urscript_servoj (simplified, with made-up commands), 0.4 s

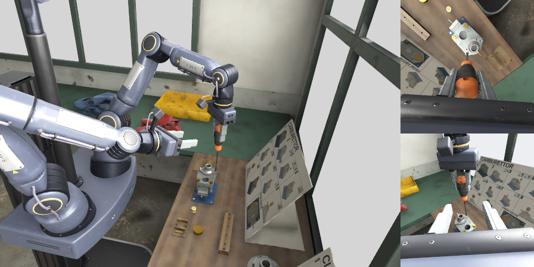R joints -38 1 -13 131 107 21 45, 400 22 313, 55 78 -30, 82 -57 0, 54. L joints 4 26 27 81 149 -84 67, 485 175 251, 0 1 -100, -64 77 1, 33. Torso joints 454. Base. Camera 564 -691 757, -14 85 -50, 98 20 5
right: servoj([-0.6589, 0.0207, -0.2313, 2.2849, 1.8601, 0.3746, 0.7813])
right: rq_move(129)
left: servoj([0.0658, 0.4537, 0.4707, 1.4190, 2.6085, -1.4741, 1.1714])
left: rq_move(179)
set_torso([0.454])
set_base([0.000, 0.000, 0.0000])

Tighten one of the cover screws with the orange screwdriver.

right: servoj([-0.6585, 0.0226, -0.2319, 2.2858, 1.8657, 0.3763, 0.7750])
left: servoj([0.2018, 0.4845, 0.6684, 1.4324, 2.5250, -1.5000, 0.3365])
left: rq_move(255)
set_base([0.000, 0.000, -0.0002])
